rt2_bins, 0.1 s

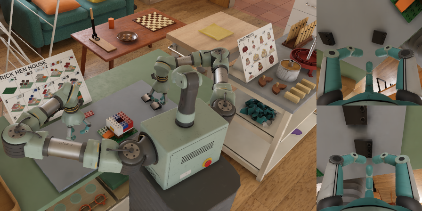R 468 -222 896, 0 0 -100, -55 -83 0, 16, tips 0 -16 132, 14 8 132, -14 8 132. L 406 278 964, 0 -1 -100, -26 -97 1, 32, tips 0 24 133, 21 -12 133, -21 -12 132. Base. Camera -549 553 1965, 61 -46 -65, -56 -83 6

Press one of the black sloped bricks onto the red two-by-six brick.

0 128 128 128 128 128 128 225 128 128 128 128 128 128 128 128 128 128 134 125 128 128 122 197 128 128 128 128 128 128 128 128 128 128 128 128
